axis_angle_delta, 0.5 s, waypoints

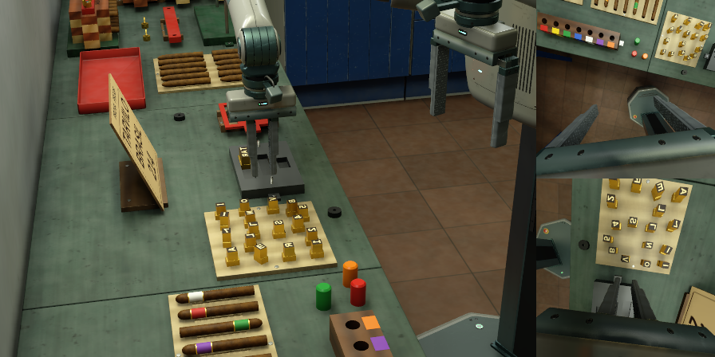R 576 -192 85, -1 0 -100, 93 -36 0, 26. L 460 249 325, 0 0 -100, 0 -100 0, 128. Base. Camera 1361 1184 921, -44 -76 -48, -86 51 -3

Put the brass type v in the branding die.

right position: 1.4 5.7 -1.7; rotation: 0.73 -0.68 -0.04 0.4
left position: 0.0 0.1 0.0
base: 0.0 0.0 0.0
